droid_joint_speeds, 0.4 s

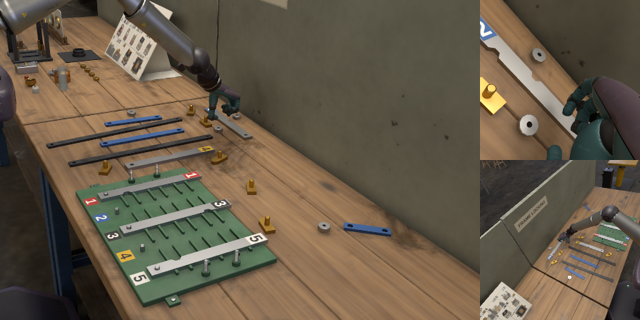R joints 8 68 3 65 31 14 -49, 751 -29 54, 1 -5 -100, 97 23 0, 24, tips 17 20 107, 17 74 108, 6 44 74, -10 40 66, -21 39 59. Torso joints 769. Base. Camera -24 -1387 702, 47 76 -45, 86 -51 5

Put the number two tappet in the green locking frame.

[-0.48, 0.33, -0.67, -0.54, 0.09, 0.25, 0.96, 0.75, 0.000, 0.000, 0.000, 0.000, 0.000, 0.000, 0.000, 0.000, 0.000, 0.000, 0.000, 0.000, 0.000, 0.000, 0.000, 0.000, 0.000, 0.000, 0.000]
